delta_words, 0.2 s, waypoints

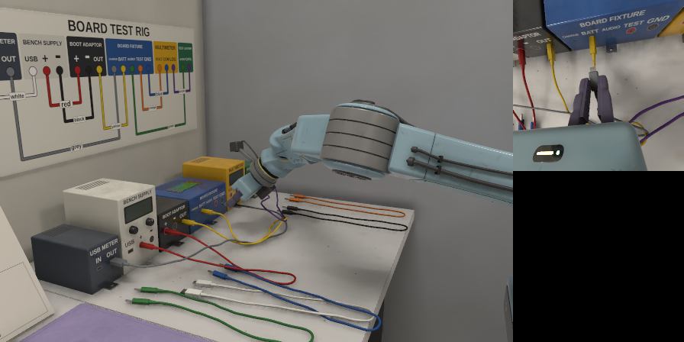R -51 315 989, -66 71 26, 37 0 93, 11. Base. Camera 393, 0 24 97, 100 0 0

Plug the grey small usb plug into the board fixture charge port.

R left 23 down 12 near 21 cw 3 close 11 B500500500
